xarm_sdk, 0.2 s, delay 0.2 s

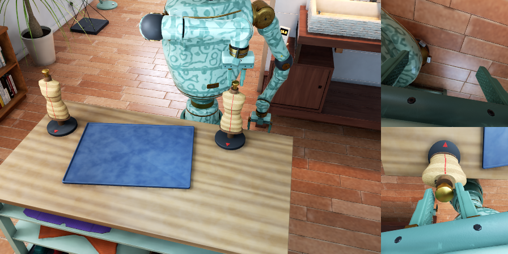R 426 -12 1130, 0 0 -100, -25 -97 0, 35. L 12 358 462, 0 0 -100, 47 88 0, 110. Base. Camera 1453 -477 1862, -73 21 -65, 27 96 0
right.set_servo_cartesian([425.8, -11.8, 1129.8, 179.8, 0.1, -14.6])
right.set_gripper_position(269)
left.set_servo_cartesian([11.9, 358.5, 461.9, -179.8, -0.1, 151.8])
left.set_gripper_position(850)
base.move(0.0, 0.0, 0.0)

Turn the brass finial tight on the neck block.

right.set_servo_cartesian([426.1, -11.7, 1129.4, 179.8, 0.1, -7.3])
right.set_gripper_position(184)
left.set_servo_cartesian([11.9, 358.4, 462.0, -179.8, -0.1, 151.8])
